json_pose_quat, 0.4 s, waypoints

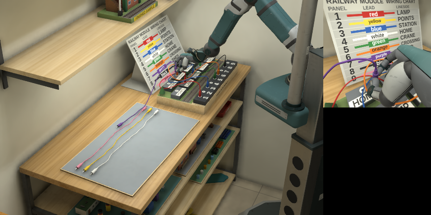R 628 254 950, 20 59 -79, 95 -32 0, 2, tips 18 34 107, 19 57 108, 7 45 63. Base. Camera -1200 1541 2102, 71 -47 -52, -55 -84 0
{"arm": {"position": [0.628, 0.254, 0.950], "rotation": [0.191, -0.767, -0.552, -0.266], "gripper": 0.002, "thumb": [0.018, 0.034, 0.107], "index": [0.019, 0.057, 0.108], "middle": [0.007, 0.045, 0.063]}, "base": [0.000, 0.000, 0.000]}

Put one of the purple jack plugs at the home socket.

{"arm": {"position": [0.628, 0.253, 0.927], "rotation": [0.190, -0.767, -0.553, -0.266], "gripper": 0.000, "thumb": [0.019, 0.037, 0.105], "index": [0.019, 0.053, 0.106], "middle": [0.007, 0.045, 0.064]}}
